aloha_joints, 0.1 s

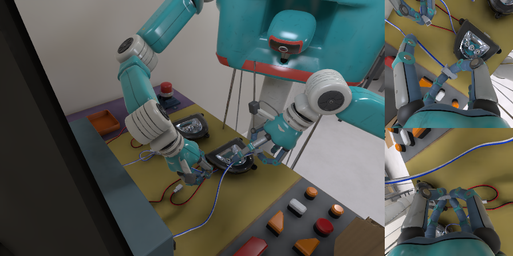R joints 46 30 -49 78 -94 84 -48, 426 -105 955, -30 45 -84, -7 -89 -45, 12, tips 0 -15 123, 11 0 121, 0 10 121, -15 0 123. L joints 42 26 -56 115 -128 83 -46, 344 8 1006, 8 -41 -91, -60 -75 29, 9, tips 0 12 111, 76 0 121, 0 -11 111, -76 0 122. Torso joints 610. Base. Camera 774 15 1403, -71 -31 -63, -42 91 3
[0.730, 0.446, -0.974, 2.015, -2.239, 1.451, -0.804, 0.07, 0.000, 0.012, 0.111, 0.076, 0.000, 0.121, 0.000, -0.011, 0.111, -0.076, 0.000, 0.122, 0.796, 0.525, -0.855, 1.360, -1.642, 1.461, -0.829, 0.10, 0.000, -0.015, 0.123, 0.011, 0.000, 0.121, 0.000, 0.010, 0.121, -0.015, 0.000, 0.123, 0.610, 0.000, 0.000, 0.000]

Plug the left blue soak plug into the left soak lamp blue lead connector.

[0.728, 0.439, -0.931, 1.980, -2.173, 1.325, -0.931, 0.00, 0.000, 0.001, 0.103, 0.075, 0.000, 0.122, 0.000, 0.006, 0.098, -0.076, 0.000, 0.122, 0.689, 0.589, -0.761, 1.424, -1.527, 1.431, -0.743, 0.00, 0.000, -0.008, 0.119, 0.004, 0.000, 0.117, 0.000, 0.004, 0.118, -0.002, 0.000, 0.117, 0.610, 0.000, 0.000, 0.001]
